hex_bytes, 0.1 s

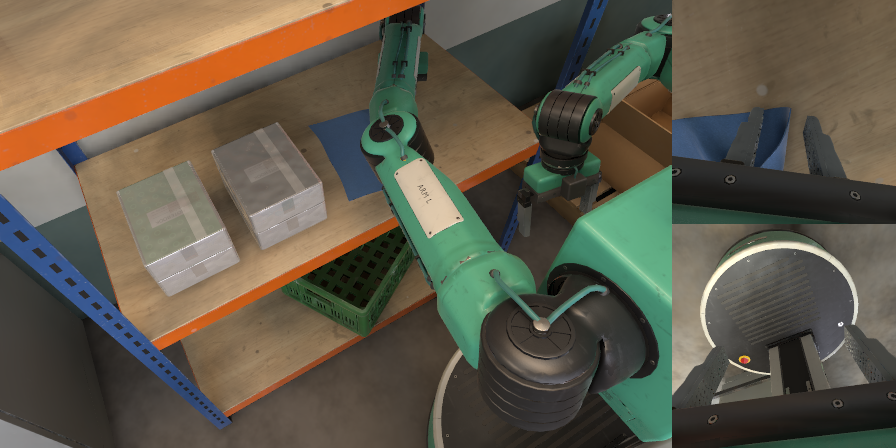R 342 724 512, 13 97 -21, 95 -6 31, 110. L 103 787 935, 1 100 7, 99 -1 -10, 39. Camera 1412, -6 81 58, 100 7 0

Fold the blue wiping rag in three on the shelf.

8008008008008008000008017FA812800800800A61
